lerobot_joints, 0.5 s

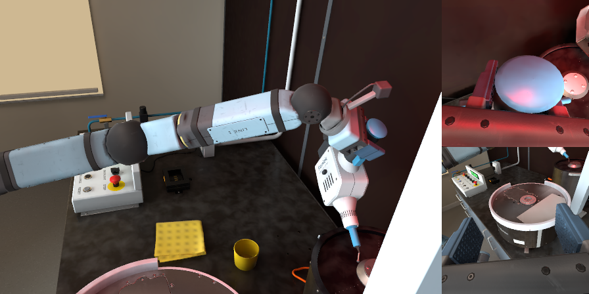R joints 55 19 -17 95 -68 80 -43, 609 -125 456, -13 99 -7, 99 14 9, 94. L joints 101 45 -70 30 -129 55 -5, 831 782 498, 70 48 -53, 32 -87 -37, 44. Torso joints 274. Camera 851 80 866, -40 75 -53, 87 49 3
{"right_j1.pos": 54.5, "right_j2.pos": 18.8, "right_j3.pos": -17.2, "right_j4.pos": 94.5, "right_j5.pos": -67.9, "right_j6.pos": 80.1, "right_j7.pos": -43.3, "right_grip.pos": 100, "left_j1.pos": 101.3, "left_j2.pos": 44.9, "left_j3.pos": -70.0, "left_j4.pos": 30.4, "left_j5.pos": -129.2, "left_j6.pos": 55.4, "left_j7.pos": -5.5, "left_grip.pos": 46, "t1.pos": 274.1}

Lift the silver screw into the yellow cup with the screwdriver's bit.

{"right_j1.pos": 54.3, "right_j2.pos": 18.9, "right_j3.pos": -17.0, "right_j4.pos": 94.9, "right_j5.pos": -67.8, "right_j6.pos": 80.1, "right_j7.pos": -43.3, "right_grip.pos": 100, "left_j1.pos": 101.8, "left_j2.pos": 45.9, "left_j3.pos": -70.6, "left_j4.pos": 33.1, "left_j5.pos": -130.1, "left_j6.pos": 57.3, "left_j7.pos": -4.8, "left_grip.pos": 37, "t1.pos": 274.6}
